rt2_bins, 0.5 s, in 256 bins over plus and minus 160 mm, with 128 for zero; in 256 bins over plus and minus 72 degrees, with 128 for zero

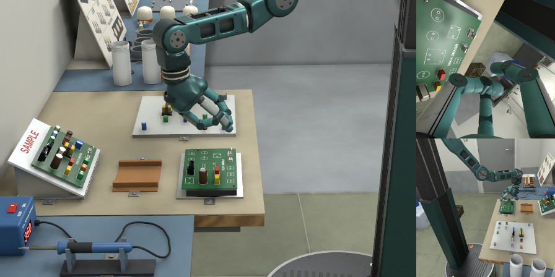R 323 245 96, -69 -11 -72, -71 -10 70, 19, tips 0 18 126, 15 9 152, -15 9 152. Base. Camera 115 1656 749, 15 -89 -43, -99 -16 -2

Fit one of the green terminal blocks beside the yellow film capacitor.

0 175 73 128 117 106 109 211 128 122 130 128 128 128 128 128 128 128 128 128
